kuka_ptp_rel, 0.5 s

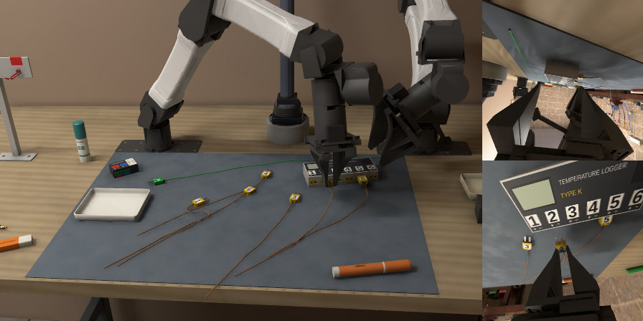R joints 62 36 74 56 104 49, 280 97 37, 31 8 -95, -21 98 2, 15. L joints -2 -45 156 54 37 -72, 190 195 52, 19 -79 -59, 98 22 2, 75. Camera 1244 88 585, -88 -14 -46, -13 99 -6

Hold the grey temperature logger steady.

R: PTP_REL {A1 0.67, A2 0.50, A3 2.30, A4 -1.83, A5 0.39, A6 0.10}
R: GRIP(4.7)
L: PTP_REL {A1 1.31, A2 -0.73, A3 1.14, A4 -1.85, A5 0.46, A6 1.43}
